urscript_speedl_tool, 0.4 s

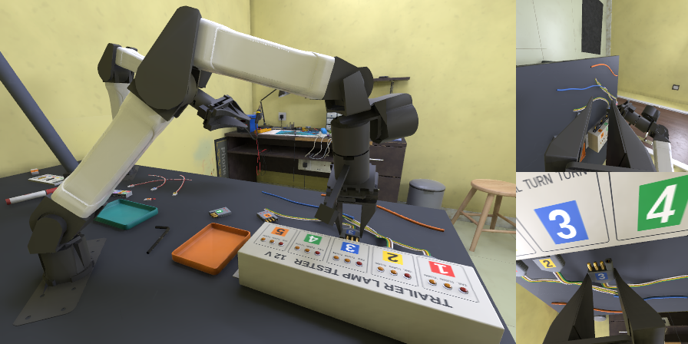R 163 235 392, 21 95 24, -89 8 44, 32. L -40 73 761, 81 52 -28, 39 -82 -41, 25. Camera 279, -1 30 96, 100 2 0

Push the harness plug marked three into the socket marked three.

speedl(in_tool([0.030, -0.016, -0.001, 0.02, -0.02, 0.01]), a=5) # right
rq_move(180) # right
speedl(in_tool([0.000, 0.000, 0.000, 0.00, 0.00, 0.00]), a=5) # left
rq_move(171) # left
